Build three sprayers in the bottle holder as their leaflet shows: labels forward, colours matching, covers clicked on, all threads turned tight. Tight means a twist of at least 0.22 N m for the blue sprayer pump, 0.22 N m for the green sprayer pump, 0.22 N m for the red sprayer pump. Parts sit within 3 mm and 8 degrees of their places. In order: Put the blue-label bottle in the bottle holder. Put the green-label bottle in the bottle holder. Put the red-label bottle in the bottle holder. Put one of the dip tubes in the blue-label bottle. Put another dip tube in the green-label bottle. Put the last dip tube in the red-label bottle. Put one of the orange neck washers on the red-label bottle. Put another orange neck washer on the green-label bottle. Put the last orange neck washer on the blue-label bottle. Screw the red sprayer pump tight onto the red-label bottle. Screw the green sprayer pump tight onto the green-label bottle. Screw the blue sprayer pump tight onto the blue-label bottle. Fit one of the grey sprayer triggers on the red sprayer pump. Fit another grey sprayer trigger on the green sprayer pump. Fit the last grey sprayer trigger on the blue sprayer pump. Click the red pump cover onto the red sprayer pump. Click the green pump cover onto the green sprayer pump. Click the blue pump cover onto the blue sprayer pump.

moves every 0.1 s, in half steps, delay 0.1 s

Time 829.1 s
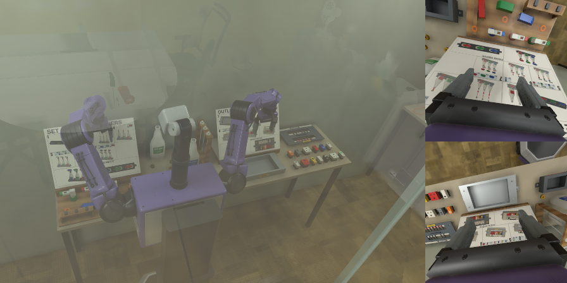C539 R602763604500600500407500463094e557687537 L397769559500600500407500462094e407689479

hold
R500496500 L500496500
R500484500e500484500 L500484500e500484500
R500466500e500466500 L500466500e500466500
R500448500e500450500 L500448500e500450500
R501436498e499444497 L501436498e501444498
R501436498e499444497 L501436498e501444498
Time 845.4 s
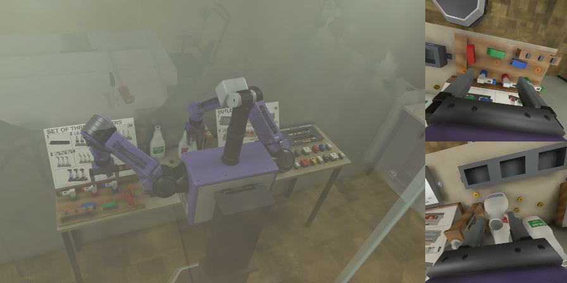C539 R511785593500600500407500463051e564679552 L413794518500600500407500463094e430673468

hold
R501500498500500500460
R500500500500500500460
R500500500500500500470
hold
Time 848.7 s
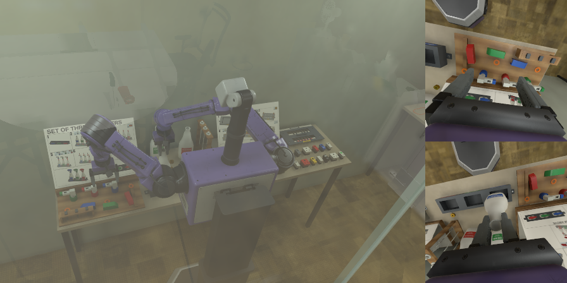C539 R474771551501600500407501463025e555696556 L412794517500600500407500463094e430673468

hold
R502498501
hold
R500500500
R499506502
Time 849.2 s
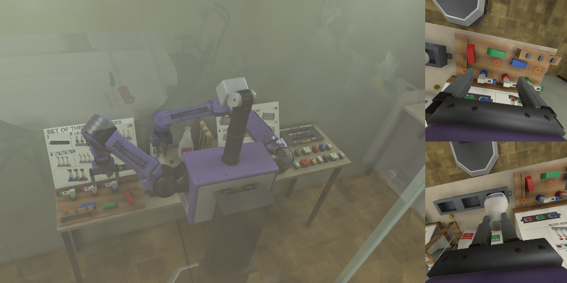C539 R472771549500600500407500463025e553696555 L413794518500600500407500463094e430673468

R498512504
R498516504
R499516502
R500518500
R502518501
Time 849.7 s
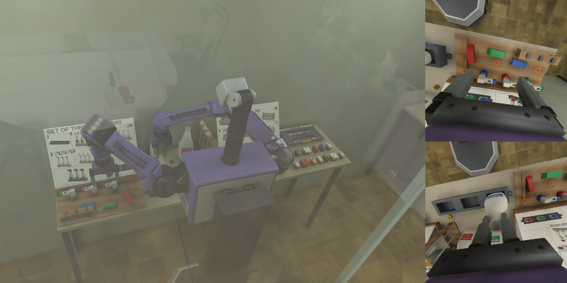C539 R472774549500600500407500463025e553697555 L412794518500600500407500463094e430673468

hold
R502506501
hold
hold
R500510500
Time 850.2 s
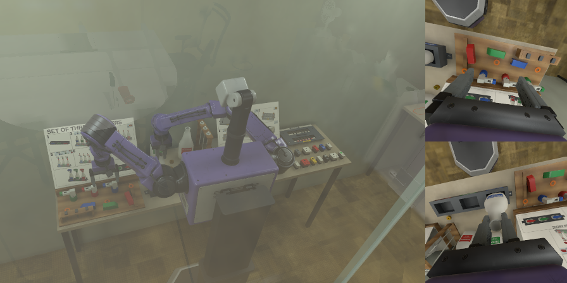C539 R472776549500600500407500463025e553698555 L412794518500600500407500463094e430673468

R500522500
R500534500e499522506
R500536500
R500530500
R500522500
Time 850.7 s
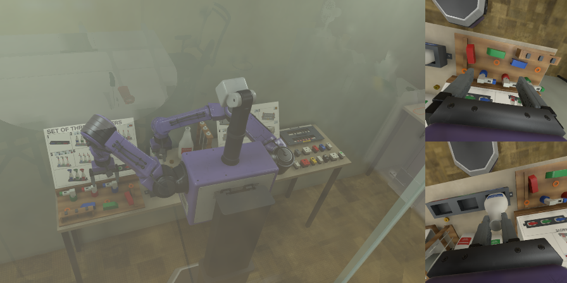C539 R472782549500600500407500463025e552701556 L412794518500600500407500463094e430673468

R500514500
hold
hold
hold
R501498498500500500525
hold
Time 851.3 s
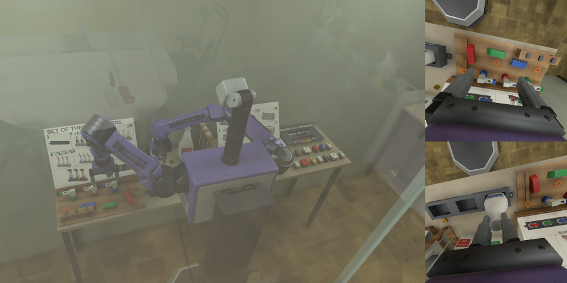C539 R472784549500600500407500463025e551702556 L412794518500600500407500463094e430673468

hold
hold
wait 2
R502480501 L509494516500500500460
R504456502 L521486538500500500460
R519424508 L535476571500500500461e512494541
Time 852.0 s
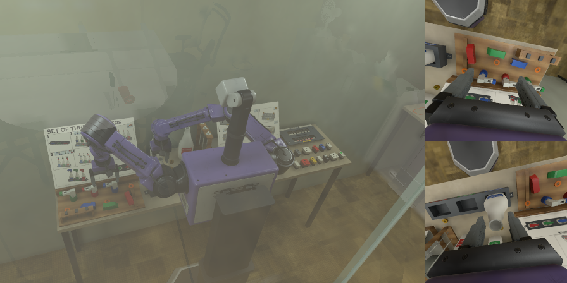C539 R472784549500600500407500463050e551702556 L413794518500600500407500463089e430673469

R540412514 L548468598e516494556
R580430529e581444539 L558460617e521496568
R613462542e608452553 L562456626e526496575
R638490551e627464556 L566456628500502500500e531500578
R645498552e633472548 L565456630e536504578
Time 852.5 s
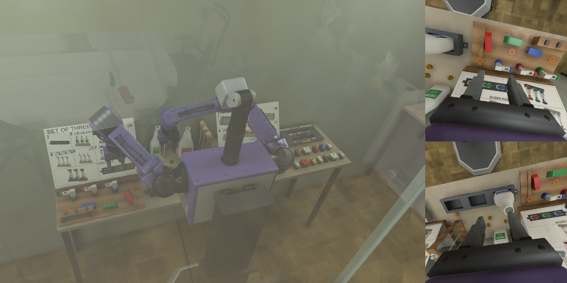C539 R483769553500600500407500463050e564691561 L422787538500600500407500462050e434672481

R645502550e638480539 L565458630e537508579
R645500550e641486529 L563456629e540512578
R645500552e642494519 L564458627e542516579
R645500552e645500509 L564458627502502501500e546522579
R646502553e646508498 L563458629
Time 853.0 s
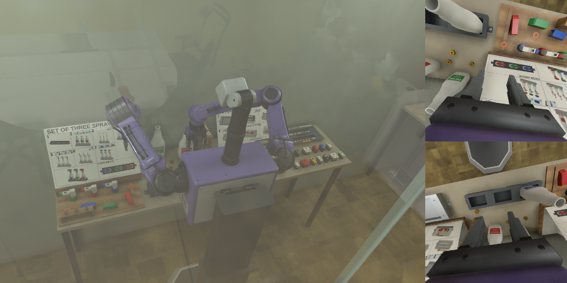C539 R514769564499600500407499463050e594687569 L436777566500600499407500463050e443673499

R647502551e647516488 L563458629
R647502551e646524476 L563464629
R645500550501500498500e643534465 L563474629
R645500552e640542454 L560496625
R645500552e631550445 L555516618
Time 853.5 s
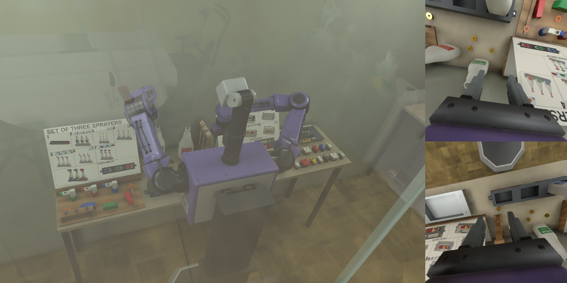C539 R546769576499600500407499463050e626691566 L450769594500600499407499464050e455683517

R645502552e622558436 L545526594503502499500
R644502549e612568430 L531522566
R640502547 L515512535
R631500543
R464500490500500500500e476482519 L499502502500500500500
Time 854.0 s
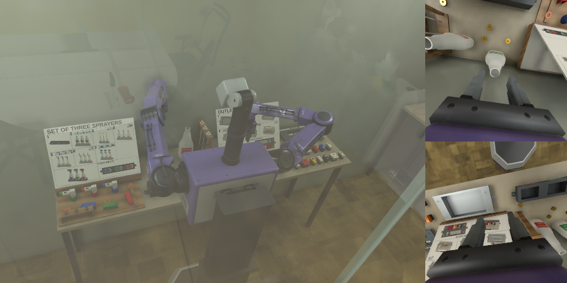C539 R577768586498600500407499463050e653704552 L460772612501600499406500465050e465701530

R420502476
hold
hold
hold
L505498507509500505500
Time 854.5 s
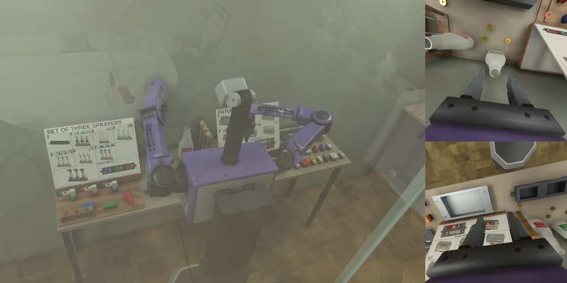C539 R572768585499600501407499463050e651702554 L459772612501600499406501465050e465701530

L502500510520500509500
L497500510527500510500
L494498506527500510500
R497498496 L496498503519500508500
hold
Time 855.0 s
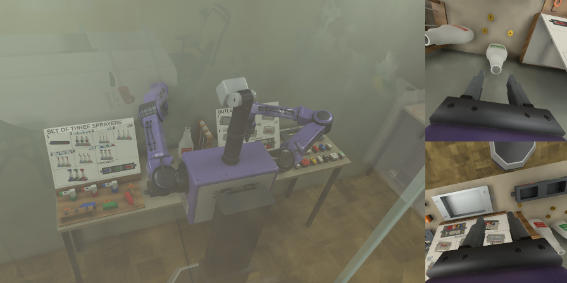C539 R572768585498600500407499463050e651702554 L459772614496599512406500465050e464693527

hold
L501500503
hold
L498502499
L502520496501496498500
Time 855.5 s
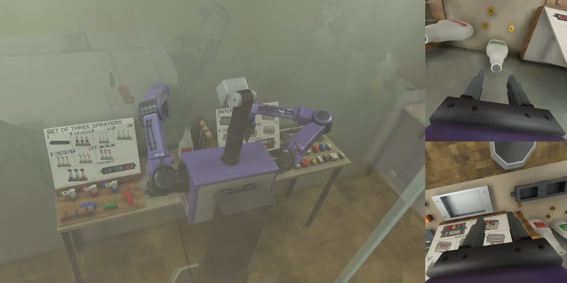C539 R572769585498600500407499463050e651702554 L459772614493598516406500465050e464690526

L504538497501492498500
L505552498
L503554499
L501552498500498500500
L499544497
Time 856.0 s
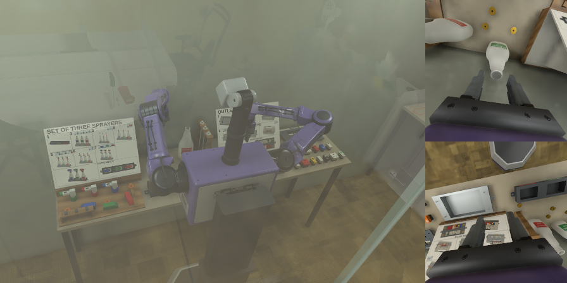C539 R572768585498600500407499463050e651702554 L460780614494598516408500462050e465693527

L498528499
L500512500
hold
hold
hold
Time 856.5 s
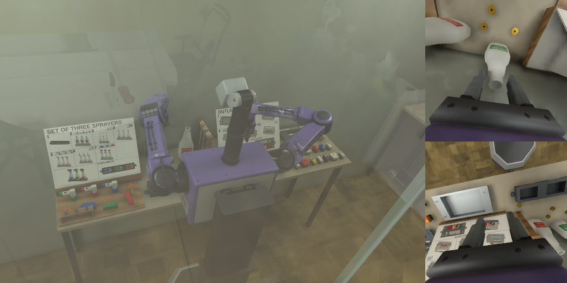C539 R572768585498600500407499463050e651702554 L460786613494598516408500461050e465696528

L500500500500500500460
L500500500500500500460
L500500500500500500464
hold
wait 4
L501480498
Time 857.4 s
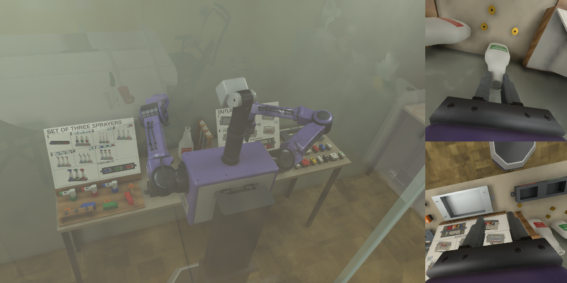C539 R572768585498600500407499463050e651702554 L460786614494598516408500461025e465696528

L507462490
L530450464
L555456430
L579464402e523398444
L590472389
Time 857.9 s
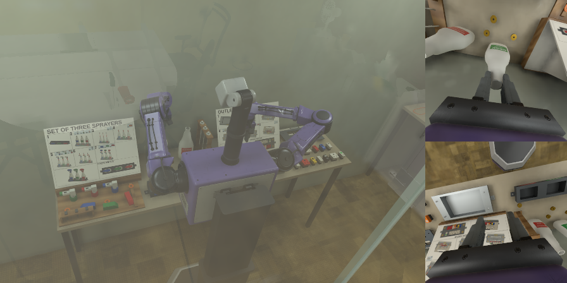C539 R572769585499600500407499463050e651702554 L466779607493598517408500461025e466687524

L595476385
L593478384
L593480384498502499500
L593482384
L591486388
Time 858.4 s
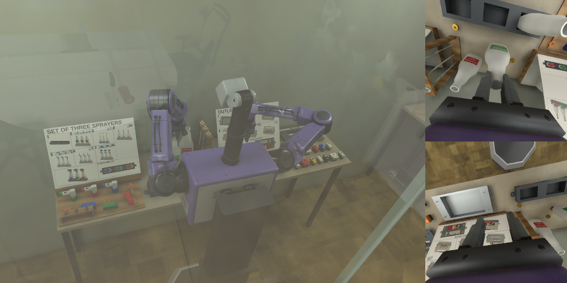C539 R572768585499600500407499463050e651702554 L486773582493598517408501462025e476667510

L586488394e545456440
L568492414e534468453
L548496439e522480467
L524498467e514490482
L512500486e506498494
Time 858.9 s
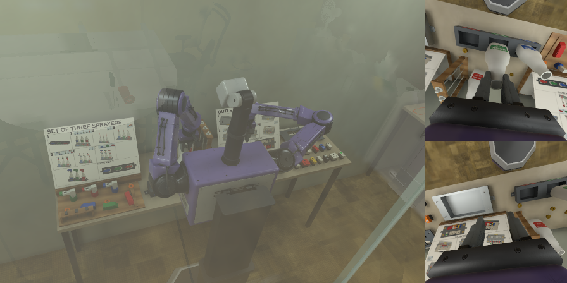C539 R573768585498600500407499463050e651702554 L501771563493598517408500462025e486657498

Le501500498
hold
hold
L500510500
L498520499
L499528497
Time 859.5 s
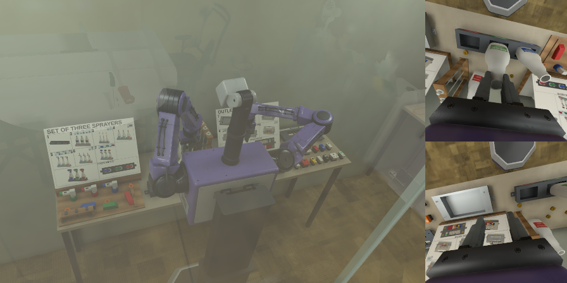C539 R572768585498600500407499463050e651702554 L502771562494598517408501462025e487657497

L500526500
L500518500
L500508500
hold
hold
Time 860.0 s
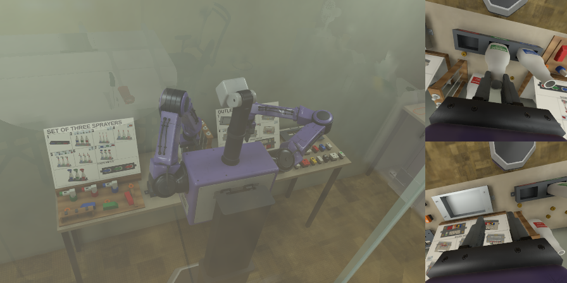C539 R572768585498600500407499463050e651702554 L502776562494598517408501462025e488659500

hold
L500512500
L500524500
L500534500
L500534500
L500530500
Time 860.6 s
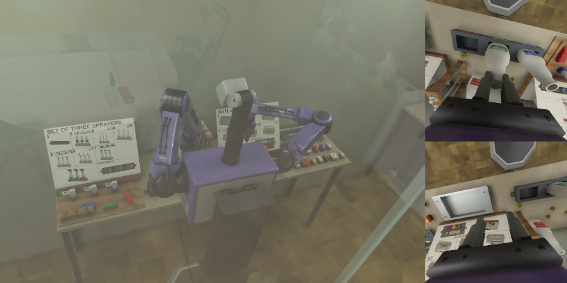C539 R572768585498600500407499463050e651702554 L502779562494598516408501462025e489660502

L501524498
hold
hold
hold
hold
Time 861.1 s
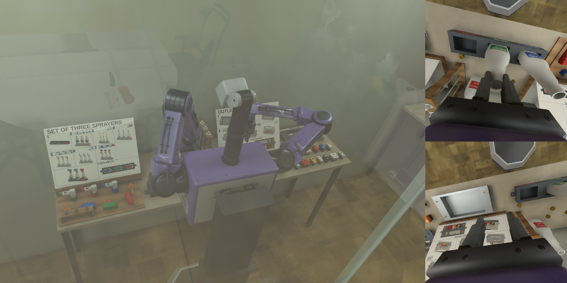C539 R572768585498600500407499463050e651702554 L502784562494598517408501462025e491662505

L500500500500500500525
hold
hold
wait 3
R479500509500502500500 L498478499
R456502519500504500500 L496452498
